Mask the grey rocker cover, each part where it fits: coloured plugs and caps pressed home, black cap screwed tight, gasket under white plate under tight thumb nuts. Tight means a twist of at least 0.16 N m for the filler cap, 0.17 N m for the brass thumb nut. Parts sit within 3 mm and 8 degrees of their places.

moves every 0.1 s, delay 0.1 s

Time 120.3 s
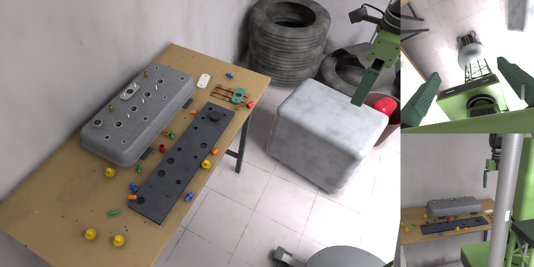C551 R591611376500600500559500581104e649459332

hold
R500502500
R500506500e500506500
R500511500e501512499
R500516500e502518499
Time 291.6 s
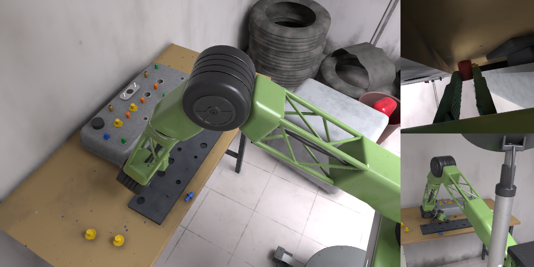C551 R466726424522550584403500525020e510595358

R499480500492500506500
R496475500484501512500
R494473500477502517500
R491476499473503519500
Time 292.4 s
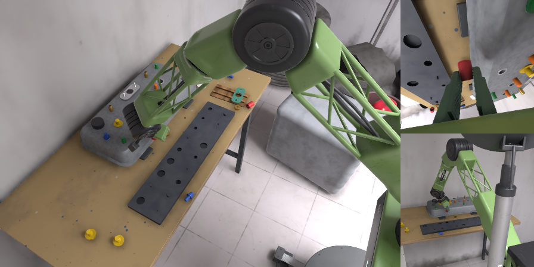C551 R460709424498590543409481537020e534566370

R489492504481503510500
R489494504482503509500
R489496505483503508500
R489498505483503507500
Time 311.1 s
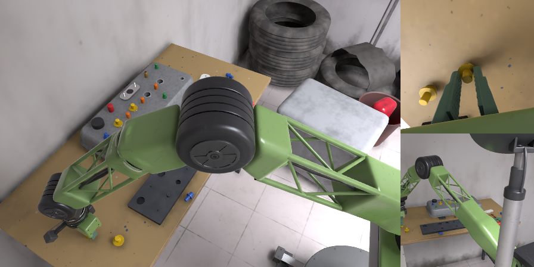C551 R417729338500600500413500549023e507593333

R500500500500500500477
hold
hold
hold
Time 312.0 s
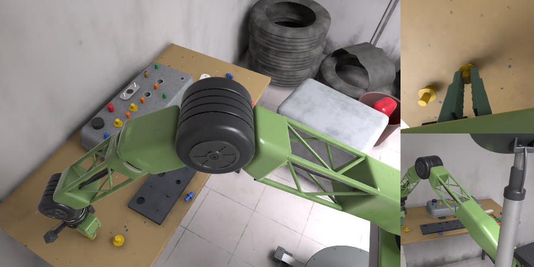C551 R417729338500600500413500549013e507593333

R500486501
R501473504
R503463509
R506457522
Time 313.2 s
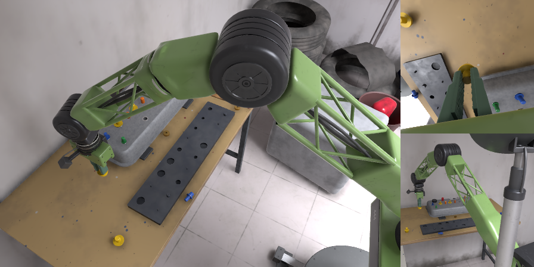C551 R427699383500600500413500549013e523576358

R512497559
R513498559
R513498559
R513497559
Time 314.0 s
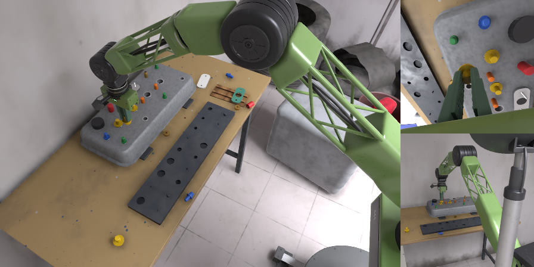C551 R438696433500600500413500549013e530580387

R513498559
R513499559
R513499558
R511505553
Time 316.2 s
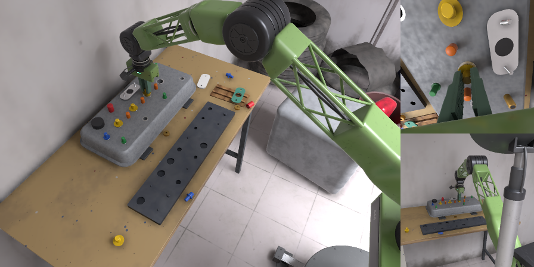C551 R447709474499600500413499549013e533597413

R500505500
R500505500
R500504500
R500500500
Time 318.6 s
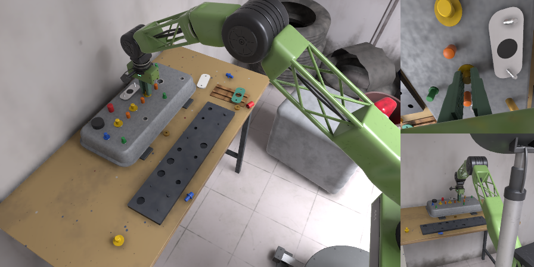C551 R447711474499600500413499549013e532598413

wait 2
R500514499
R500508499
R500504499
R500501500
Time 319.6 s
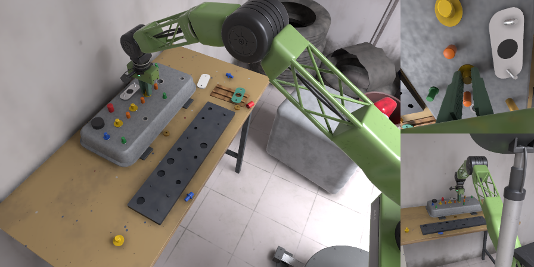C551 R447711473499600500413499549024e533598413

hold
hold
hold
R500495500
R500488499
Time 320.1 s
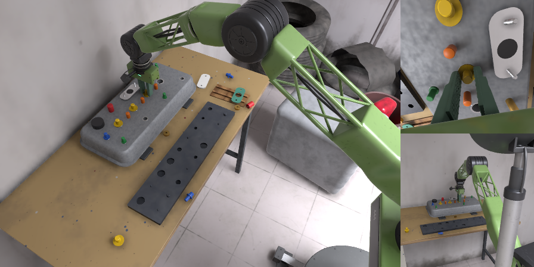C551 R447711474499600500413499549024e533598413

R503479491501500499500
R507476480502501498500
R512484464504501497500
R516498453505501496497
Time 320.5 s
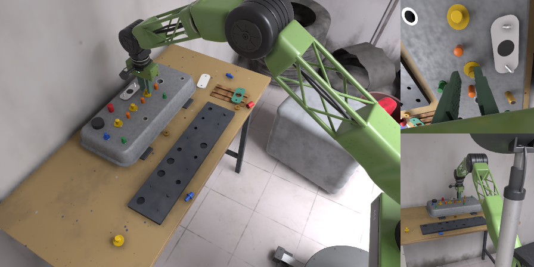C551 R449702468501600502413500550024e535587406

R518507447506502495500
R519509447507503494497
R519510447508503493500
R519510446508503493500
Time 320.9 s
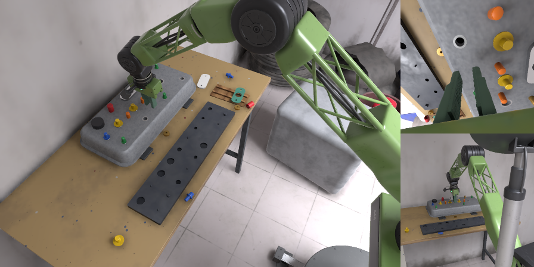C551 R457705446508599512415501552020e535576390

R519510447509503493500
R519509447509503493500
R518510447509503492500
R519509448509503492500
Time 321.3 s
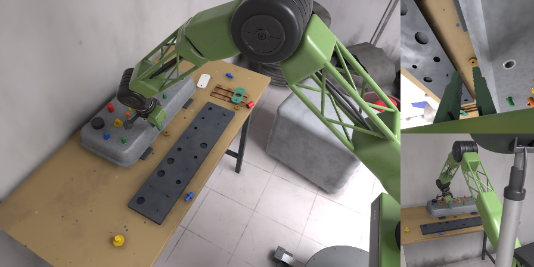C551 R465709423519595524417502556020e532570373

R519509447509503493500
R519508447509503493500
R518509447509502493500
R518510447509502494500
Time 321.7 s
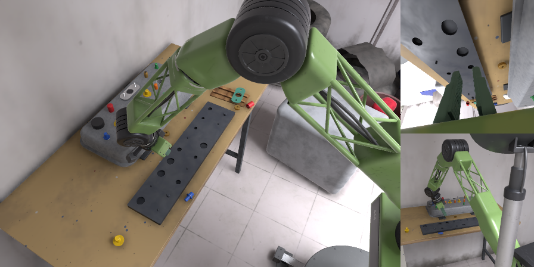C551 R473713400529589536420502560020e527569356

R519509446509502494500
R518509447508502495500
R517509452506502495500
R516509459505502496500
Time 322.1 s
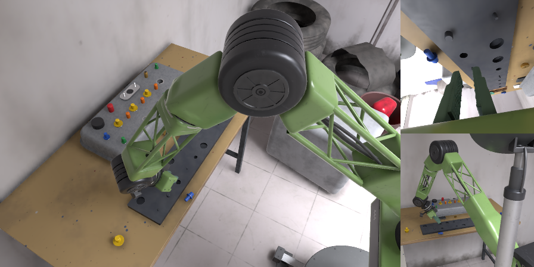C551 R481717377537581546422500562020e523571339

R514513470503502497500
R514515481502501498500
R510513493
R506509499
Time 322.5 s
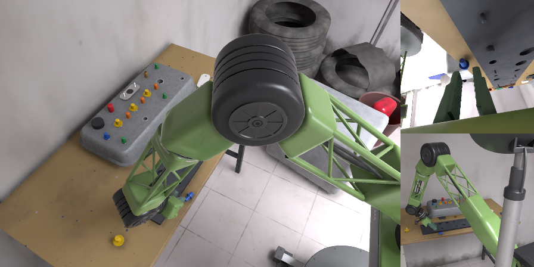C551 R487722366540577549423500563020e520574332

R502504502500500500500
R501501501
R500500500
hold
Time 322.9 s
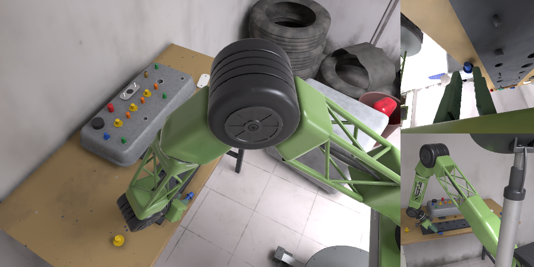C551 R488724367540577549423500563020e519574332

hold
hold
R502506503
R504512507501501499500
R506515509
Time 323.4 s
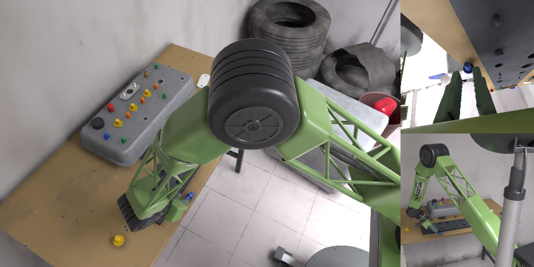C551 R489726367541577549423500563020e518576333

R506514508
R506510506
R504507504
R502503502
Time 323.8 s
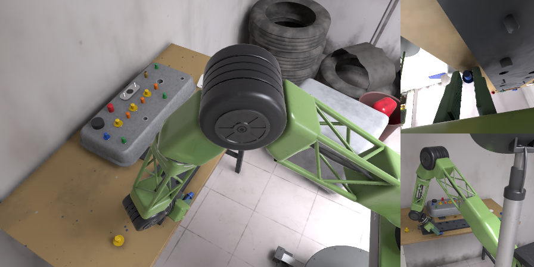C551 R491731371542576550423500564020e516579335

hold
hold
R500500500500500500480
hold
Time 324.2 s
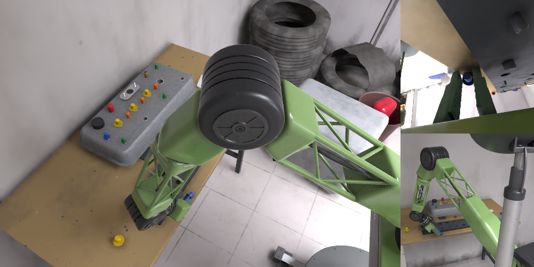C551 R492731371542576550423500564016e516579335

hold
hold
hold
hold
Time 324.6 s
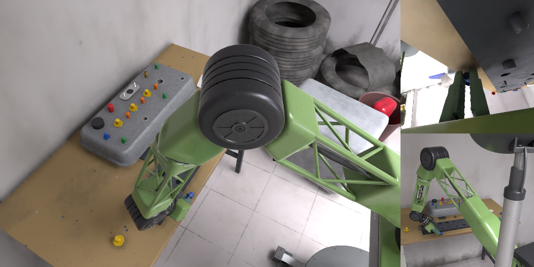C551 R492731371542576550423500564010e516579335

hold
hold
R500493500
R500485501498501500500
R497477508493504499500
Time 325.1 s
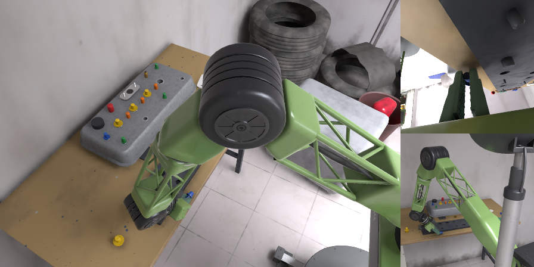C551 R492728371542577549423501564010e518577336

R492473517486508498500
R486476528479512499500
R481480535473515501500
R477485537470516506500
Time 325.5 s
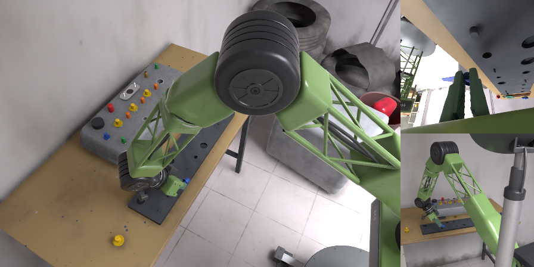C551 R486718381548586519435521573010e524572354

R476487536469516511500
R474487534471515517500
R472488534473515521500
R472487534477515525500
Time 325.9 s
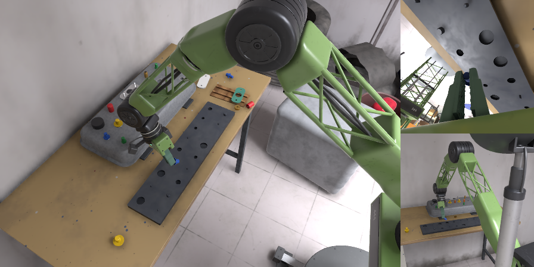C551 R475712396527592472444539573010e533573380

R471487536481515528500
R471486536487515529500
R471486537492515529500
R473486537495515528500
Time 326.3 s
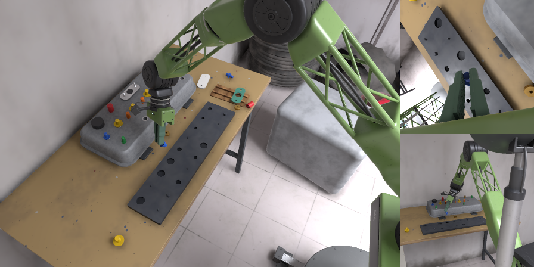C551 R463706411482586452445532577010e543571397

R474486539499515526500
R475486540502515524500
R475486543504515522500
R476490544505514520500
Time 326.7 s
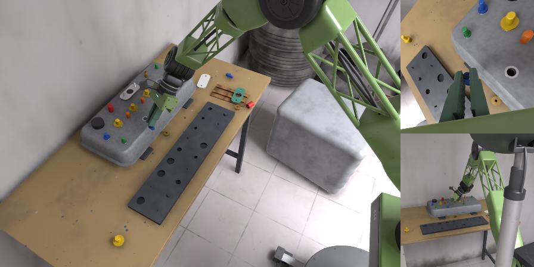C551 R452700428444573461454512588010e550570405

R481500536505511515500
R487508525504509510500
R493512513502505505500
R498511505501502502500
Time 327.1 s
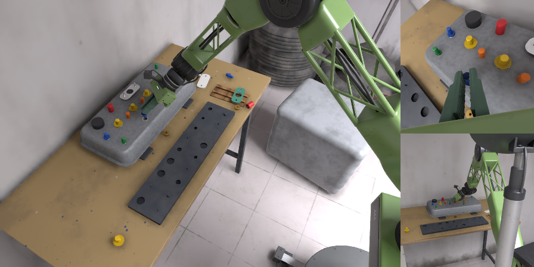C551 R446701440429565472464501593010e550573410

hold
R500502499
hold
hold
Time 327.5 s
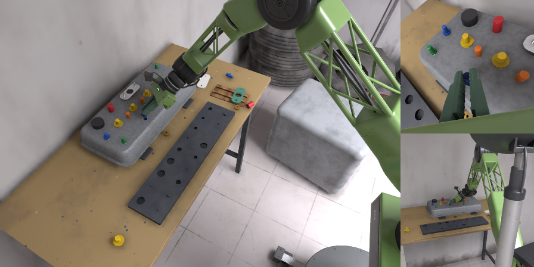C551 R446703440429565473465500594010e550574410

hold
R499501500
R499502500
R499504500
R500505500
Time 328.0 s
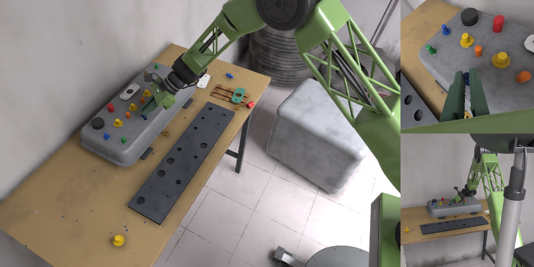C551 R445704440429565473465500593010e549575410

R500505500
R501505500
R500505500
R500505500
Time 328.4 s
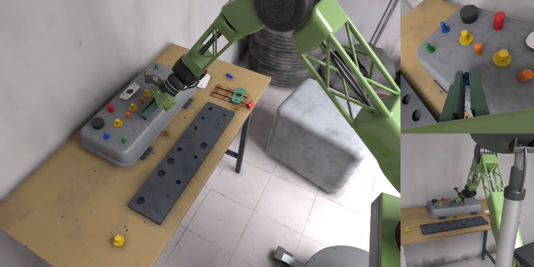C551 R446705440429565473464500593010e549576411

R500506500
R500507500
R499508500
R499507499
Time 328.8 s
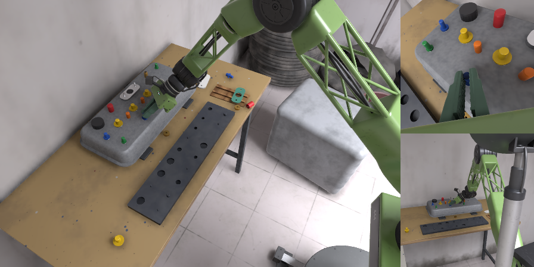C551 R446707440428564473464500593010e548577411

hold
R500501500500500500500
hold
hold
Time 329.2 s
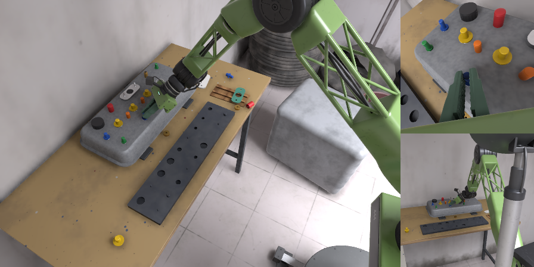C551 R446707440428564473465500593010e548577411

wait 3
R499504499500500499500
R499508499
R499511500
R499513500
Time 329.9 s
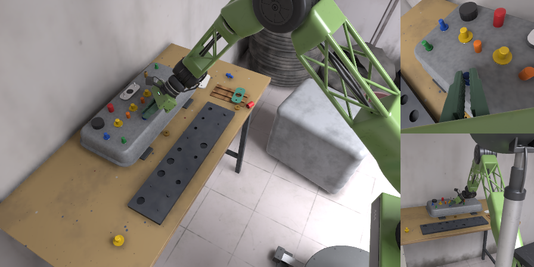C551 R446707440428564473465500593010e548577412

R499514499
R499513499
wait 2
R499508499
R499505499
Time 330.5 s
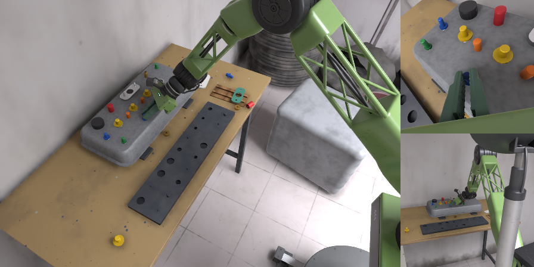C551 R446708440428564472464500593010e548578412

R499503499
R499501500
hold
R499501500501500499510
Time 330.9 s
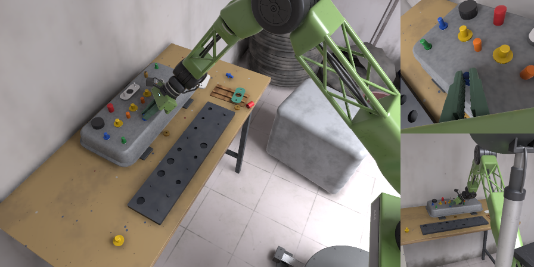C551 R446708440428564472464500593010e548578412

hold
hold
R500500500
hold
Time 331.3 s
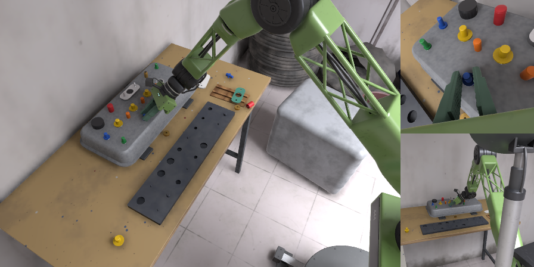C551 R445708440429565473464500593020e547578411

hold
R500493500
R500486498
R499477488501500498500
R498476476502499496500
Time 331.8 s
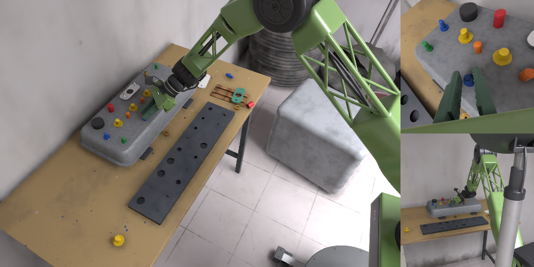C551 R445704439429565473465500593020e549574408

R497485459504499493500
R496499446505499491500
R495508439506498489500
R497510440506498488500
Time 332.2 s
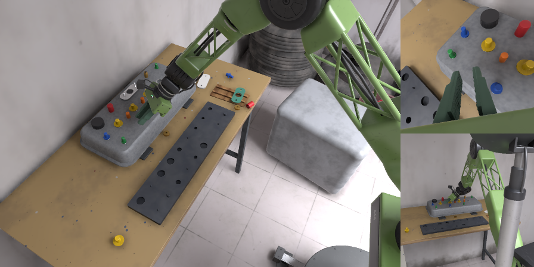C551 R444700420437574476463498593020e546565392

R497510442507497487500
R497510442507497486500
R498509448506498487500
R498508453506498488500
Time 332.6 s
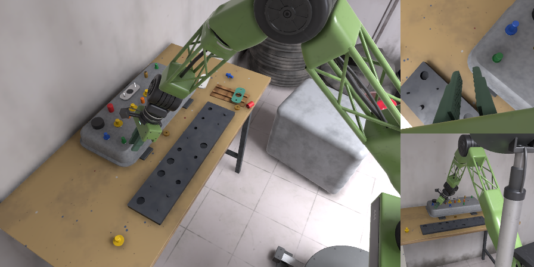C551 R443704395453586482459497591020e540562374

R499507456506498488500
R498507455505498488500
R499508453505497488500
R499509449505497487500
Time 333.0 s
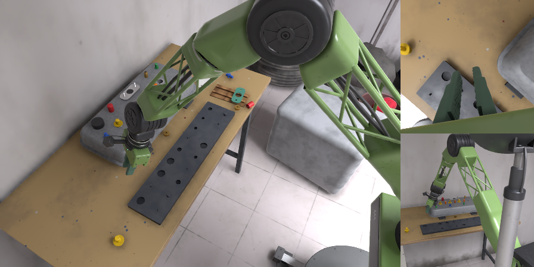C551 R442707376469594488456497590020e535562359

R498508444506497486500
R497508442506498486500
R497509443505498488500
R498510447504498490500
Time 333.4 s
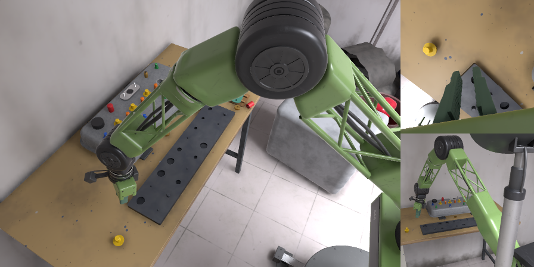C551 R441711352488599495451498587020e527566341

R498511456503498492500
R498516467502499494500
R498517480501499496500
R500513490
